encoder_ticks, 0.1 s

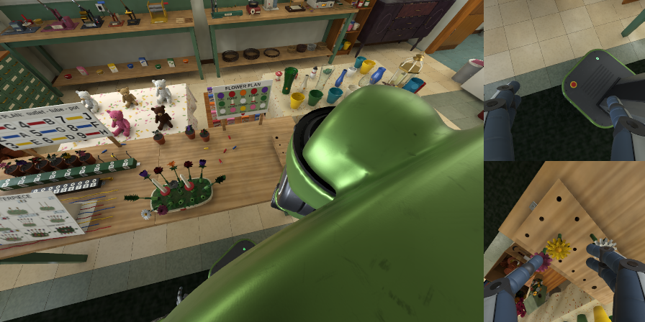R joints 63 11 93 -41 -98 -89, 242 -687 1018, 5 -12 -99, 93 36 0, 65, tips 0 -42 145, 12 41 147, -12 41 147. L joints 67 -13 54 1 -87 -40, 159 230 707, 30 -34 -89, -78 -62 -3, 126, tips 0 75 145, 12 -74 147, -12 -74 147. Torso joints 816. Base. Head -42 57. Camera 99 -64 1811, 40 -35 -85, -67 -75 0
2764,2177,3103,1585,929,1032,65,0,-42,145,12,41,147,-12,41,147,2810,1902,2661,2058,1059,1595,126,0,75,145,12,-74,147,-12,-74,147,816,0,0,2048,1573,2700

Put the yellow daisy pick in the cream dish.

2786,2216,3010,1588,948,1072,66,0,-42,145,12,42,147,-12,41,147,2811,1904,2659,2058,1059,1594,126,0,75,145,12,-74,147,-12,-74,147,816,0,0,2048,1573,2700
